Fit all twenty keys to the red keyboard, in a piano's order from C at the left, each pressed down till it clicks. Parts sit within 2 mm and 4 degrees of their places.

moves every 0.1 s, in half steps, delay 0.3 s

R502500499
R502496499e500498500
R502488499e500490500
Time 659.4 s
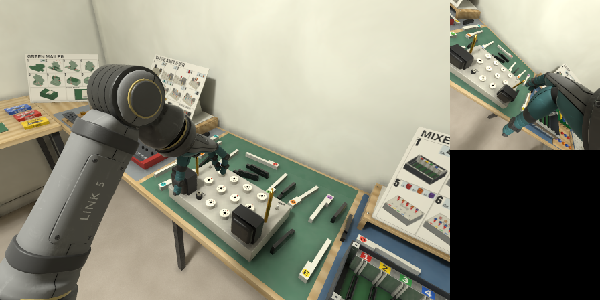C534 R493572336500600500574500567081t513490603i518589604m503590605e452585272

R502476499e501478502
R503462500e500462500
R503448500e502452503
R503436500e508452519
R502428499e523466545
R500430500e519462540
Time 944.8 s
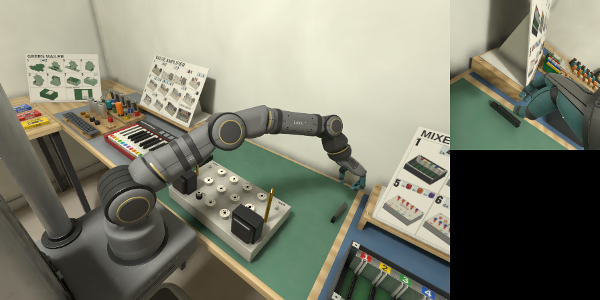C534 R608622390513598515573500432019t513523605i518555605m504555606e506571375

R500516500
hold
hold
hold
hold
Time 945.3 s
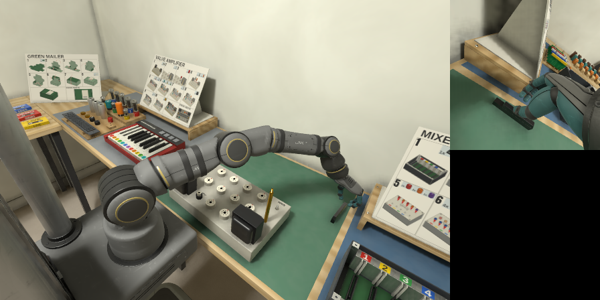C534 R610637389515598514570500429019t512523605i518555605m504555606e509580375

hold
R498500501
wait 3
R498516501
R498534501
R498546501500498500500
R500548500
R500538500
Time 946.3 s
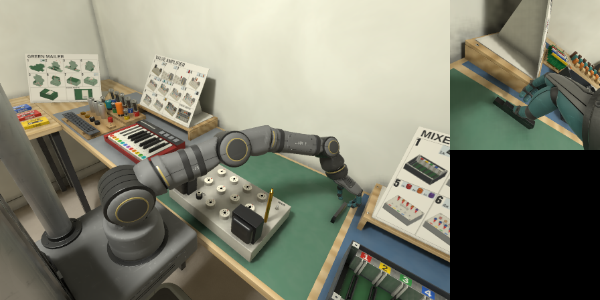C534 R610637389515598515570500429019t512523605i518555605m504555606e509580375

R500528500
R500516500
hold
hold
hold
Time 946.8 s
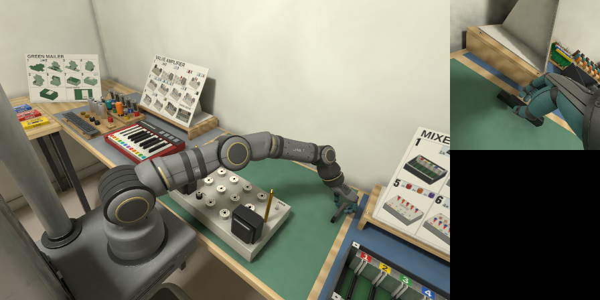C534 R610645389515598515571500429019t512523605i518555605m504555606e509584376

hold
Rt502514499i500491499m500492500
hold
Ri500490498
Rt501512497i500489496m500494499
Rt502518493i499488495m500492497
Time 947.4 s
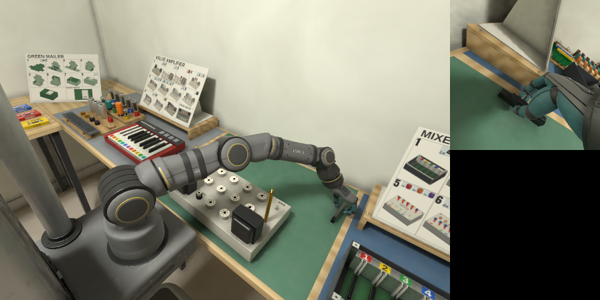C534 R610646389515598515571500429015t513526605i518553605m504553606e509584376

Rt502521492
Rt501523491
Rt501524490
Rt501524489
hold
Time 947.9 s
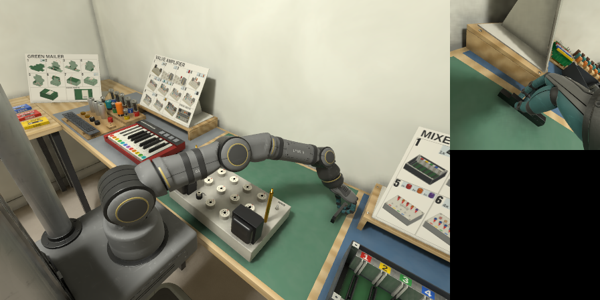C534 R610646389515598515571500429005t514531605i518548605m503549607e509584376

hold
R500490500
R497474500
R490432503
R477390506
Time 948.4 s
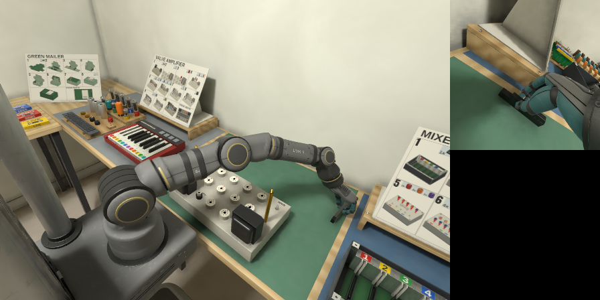C534 R610646389515598515571500429005t513533605i518550605m503550607e509584376

R446350517500498500500
R409332528500496500500
R365348542500494500500e377326517
R331384552501492502500
R310430558501492502500
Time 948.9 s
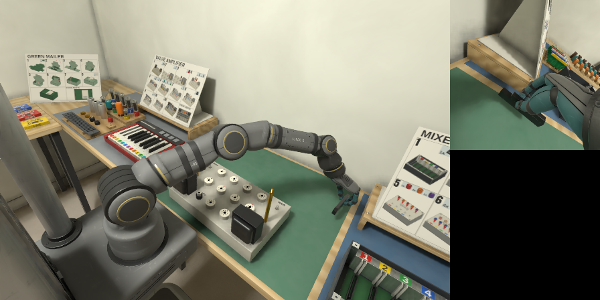C534 R607633390515598515571500429005t513533605i518550605m503550607e506574377

R299466560500492503500
R297488560500492503500
R297498560500492503500
R299500560500492503500
R304502559501492502500
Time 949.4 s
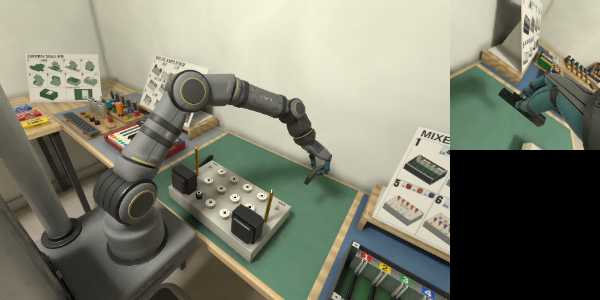C534 R582612398515598516574500432005t513533605i518550605m503550607e480544379

R326502553501492502500
R354502543
R399500531498496501500
R435500519
R468500511
